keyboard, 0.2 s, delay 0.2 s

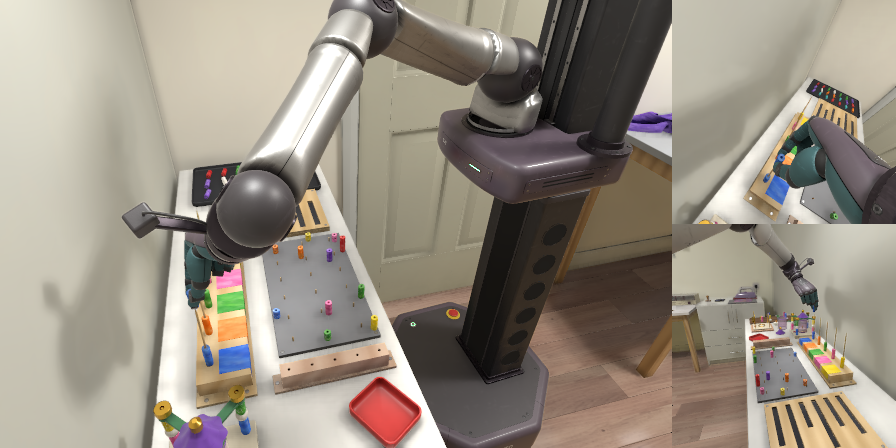R -203 427 427, -32 94 -13, -38 0 92, 1, tips 15 35 124, 16 58 126, 6 44 65, -10 42 57, -22 41 52. Base. Camera 611, -1 59 81, 100 1 0

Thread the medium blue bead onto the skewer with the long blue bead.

> f6 x1
